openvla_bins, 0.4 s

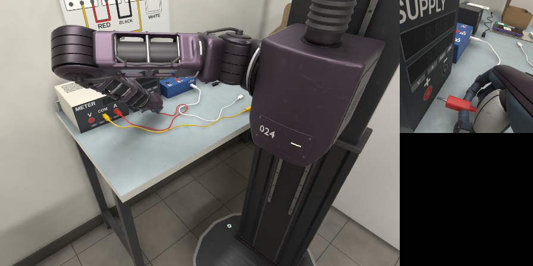R -186 -86 936, -31 44 84, 80 -37 48, 3, tips 14 27 90, 16 48 91, 5 38 52, -9 36 47, -18 35 43. Base. Camera 1322, 2 -78 -62

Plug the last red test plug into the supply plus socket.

126 127 130 128 131 129 0 128 127 129 128 129 129 128 128 128 128 128 128 128 128 128 128 128 128
